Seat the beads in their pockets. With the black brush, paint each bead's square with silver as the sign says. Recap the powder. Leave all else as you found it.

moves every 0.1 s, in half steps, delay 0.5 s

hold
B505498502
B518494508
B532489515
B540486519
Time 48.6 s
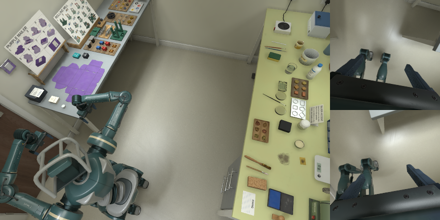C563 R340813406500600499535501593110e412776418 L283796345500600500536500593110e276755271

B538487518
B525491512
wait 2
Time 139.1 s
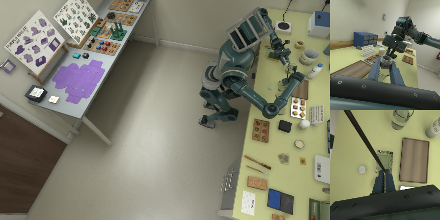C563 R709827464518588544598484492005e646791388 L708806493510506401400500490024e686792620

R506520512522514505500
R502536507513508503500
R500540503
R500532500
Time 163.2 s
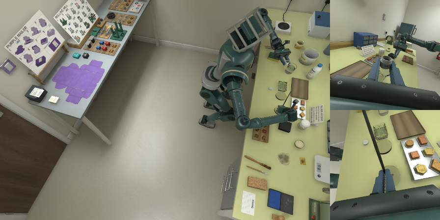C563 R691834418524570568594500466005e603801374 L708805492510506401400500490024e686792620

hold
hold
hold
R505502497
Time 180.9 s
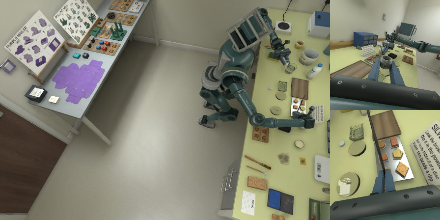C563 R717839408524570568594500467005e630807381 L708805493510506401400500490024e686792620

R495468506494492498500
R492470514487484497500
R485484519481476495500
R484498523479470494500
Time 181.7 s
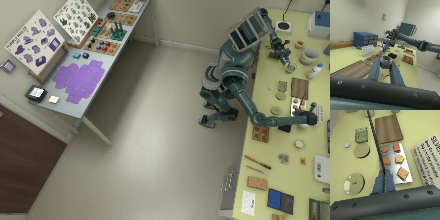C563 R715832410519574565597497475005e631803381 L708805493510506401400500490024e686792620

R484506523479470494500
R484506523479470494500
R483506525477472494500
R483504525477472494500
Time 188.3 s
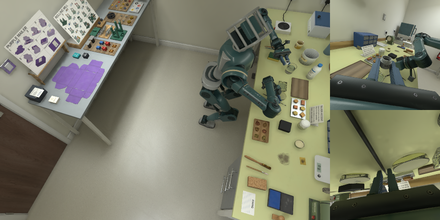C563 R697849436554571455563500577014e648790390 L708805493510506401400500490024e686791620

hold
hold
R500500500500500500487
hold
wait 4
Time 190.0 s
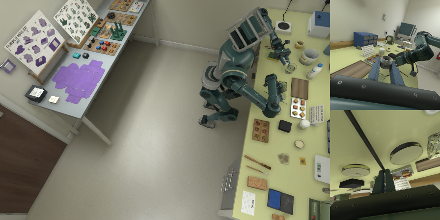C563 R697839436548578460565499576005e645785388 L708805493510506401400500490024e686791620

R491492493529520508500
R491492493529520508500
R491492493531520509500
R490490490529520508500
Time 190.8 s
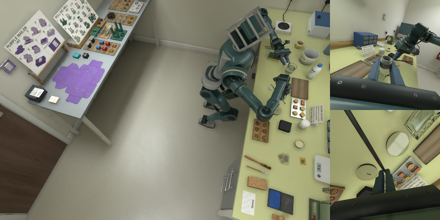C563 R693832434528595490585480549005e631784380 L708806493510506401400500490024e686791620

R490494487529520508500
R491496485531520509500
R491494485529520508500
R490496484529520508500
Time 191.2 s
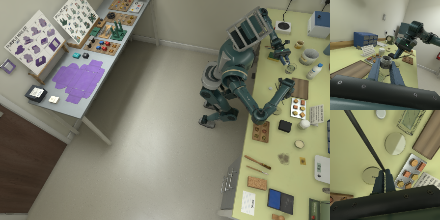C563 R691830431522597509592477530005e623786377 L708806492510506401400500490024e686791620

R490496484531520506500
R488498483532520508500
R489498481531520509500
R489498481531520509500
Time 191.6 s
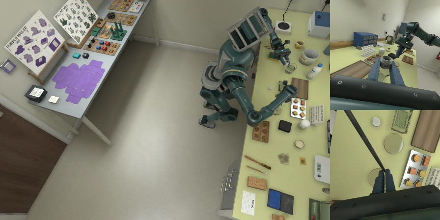C563 R689828428518594527597478510005e615788375 L708805492510506401400500490024e686791620

R488498483529520508500
R487500482529520508500
R487502482529518508500
R490512484525516507500
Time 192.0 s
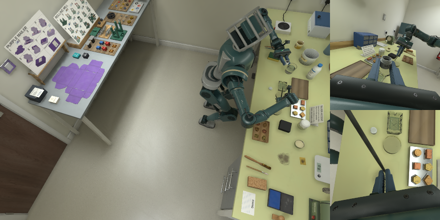C563 R687828424519587546598484490005e606791374 L708805492510506401400500490024e686791620

R492522488519512505500
R495528493510508503500
R498528496
R500518500
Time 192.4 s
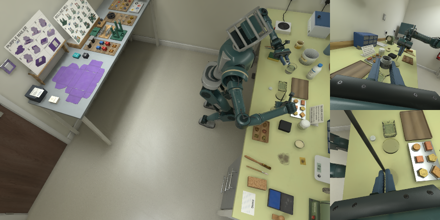C563 R684828420522576562596495473005e598792373 L708805493510506401400500490024e686791620

hold
hold
hold
R500500500
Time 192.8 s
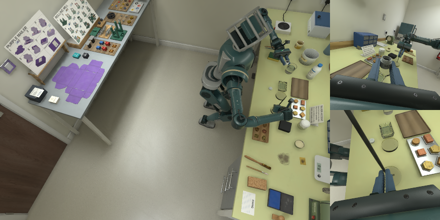C563 R683833418524571567594500466005e595793374 L708805492510506401400500490024e686791620

R501504498
R501508498
R500508500
R500500500
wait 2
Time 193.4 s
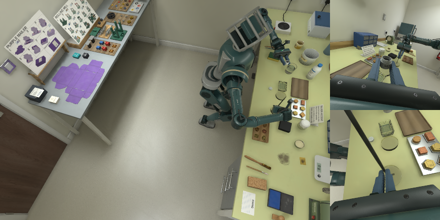C563 R683834418524571567594500466005e595793374 L708805493510506401400500490024e686791620

hold
hold
hold
hold
R510500497
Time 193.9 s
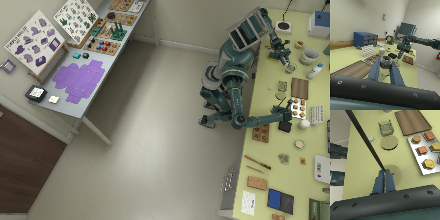C563 R683834418524571567594500466005e595793374 L708805493510506401400500490024e686791620

R522500492
R533500488
R533500488
R510500497
R478500508
R462500513
R462500513
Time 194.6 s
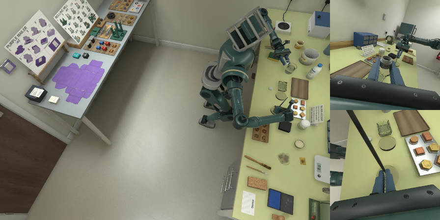C563 R687834417524571567594500466005e599794374 L708805493510506401400500490024e686791620

R490500503
R522500492
R538500487
R537500489
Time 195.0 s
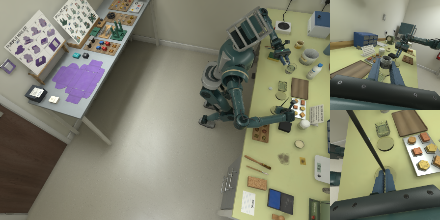C563 R686834417524571566594499466005e599794374 L708805493510506401400500490024e686791620

R510500497
R479502507
R462500513
R462500513
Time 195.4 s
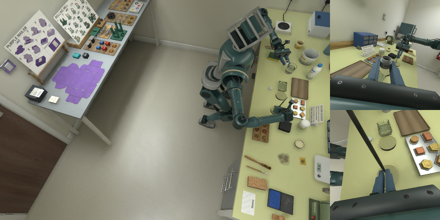C563 R687834417524571567594500466005e599794374 L708805492510506401400500490024e686791620

R489500504
R522500492
R538500487
R538500487
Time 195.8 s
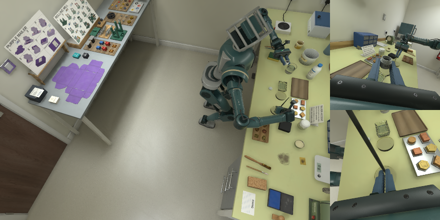C563 R685834418524571566594499466005e597794374 L708805493510506401400500490024e686791620

R511502496500500500500
R478502508
R460500515
R462500513
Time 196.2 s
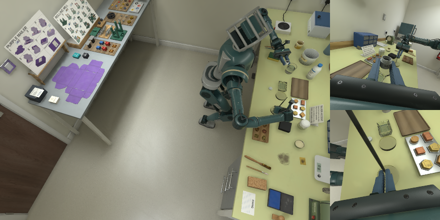C563 R686834417524571567594500466005e597794374 L708805492510506401400500490024e686791620

R490500503
R522500492
R538500487
R536500487
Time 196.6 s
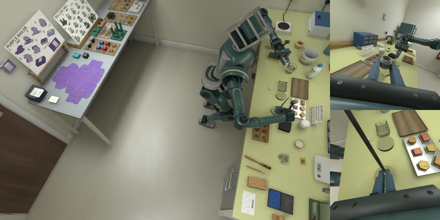C563 R685834418524571567594500466005e597794374 L708805493510506401400500490024e686791620

R511500496
R478502508
R462502513
R462500513
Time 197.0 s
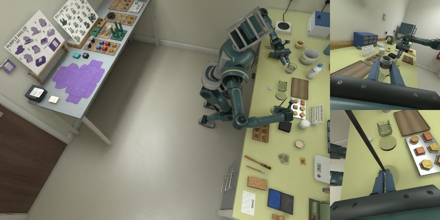C563 R687834417523571567594500467005e599795374 L708805493510506401400500490024e686791620

R489500504
R523500493
R540500485
R537500486
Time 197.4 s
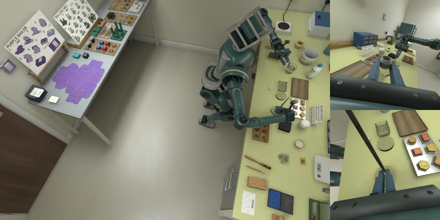C563 R685834418524571567594499466005e597794374 L708805493510506401400500490024e686791620

R510500497
R478500508
R468500511
R475500509
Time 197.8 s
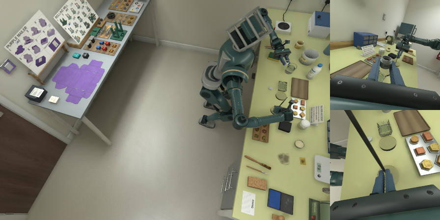C563 R687834417523571567594500467005e599795374 L708805493510506401400500490024e686791620

R486500504
hold
R499500502
hold
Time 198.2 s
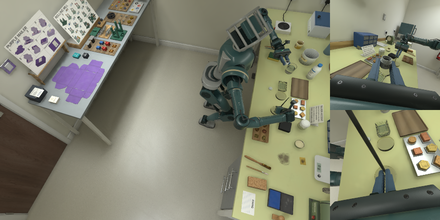C563 R685834417524571567594500466005e597795374 L708805493510506401400500490024e686791620

R500498500
R500488500
R504476498
R527470491
R558470482
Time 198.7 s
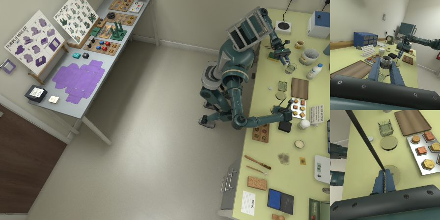C563 R684834418524571567594500466005e596794374 L708805493510506401400500490024e686791620

R582482473
R597494467
R599500469501500498500
R591502473
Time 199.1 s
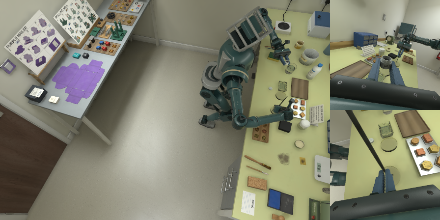C563 R686830417524571567594500466005e598794374 L708805493510506401400500490024e686791620

R562510480
R532518489
R512514494
hold
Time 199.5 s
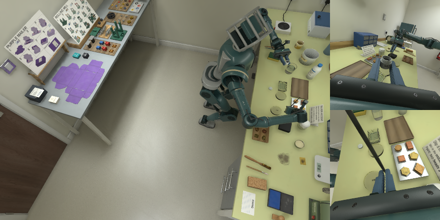C563 R706828411523570568594500467005e618797376 L708805492510506401400500490024e686791620

hold
hold
hold
R500502500
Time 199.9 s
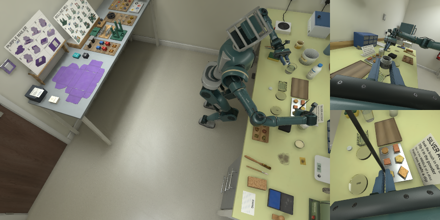C563 R715830408524570567594500467005e627798379 L708805492510506401400500490024e686791620

R500506500
R500508500
R500506500
R500500500
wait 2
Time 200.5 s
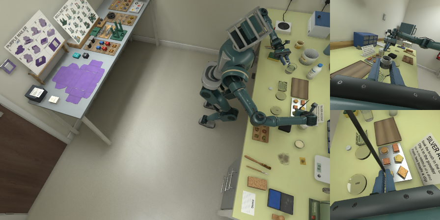C563 R715831408524570567594500467005e627798379 L708805493510506401400500490024e686791620

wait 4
R501500498
R502500497
R507502495
R511502496
R515500494
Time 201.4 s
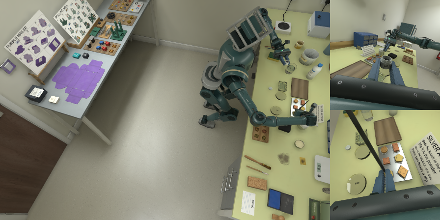C563 R715831408524570567594500467005e627798379 L708805493510506401400500490024e686791620

R518500494
R506502499
R488502506
R477502507
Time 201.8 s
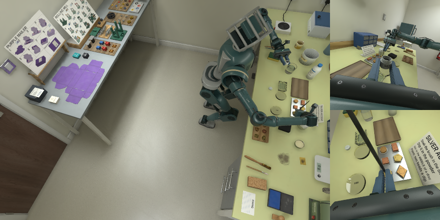C563 R716831407524570567594500467005e628798379 L708805493510506401400500490024e686791620

R477502507
R492502504
R511500496
R523500493
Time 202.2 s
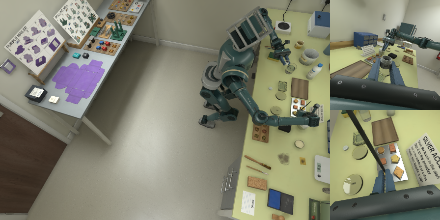C563 R717831407524570567594499467005e629798380 L708806493510506401400500490024e686791620

R523500493
R507500498
R490500503
R479500507
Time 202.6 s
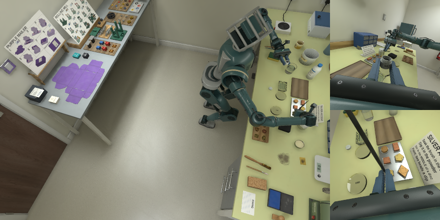C563 R715831407524570567594500467005e628798379 L708805493510506401400500490024e686791620

R478500508
R493500505
R513502500
R524500499
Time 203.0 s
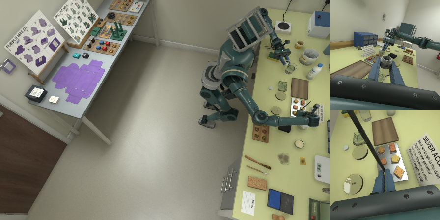C563 R717831407524570567594500467005e629798380 L708806493510506401400500490024e686791620

R525500497
R509502502
R488502506
R477502507
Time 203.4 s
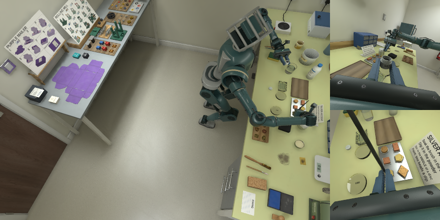C563 R716831408524570567594500467005e628798379 L708805493510506401400500490024e686791620

R477502507
R492502504
R511502496
R523500493
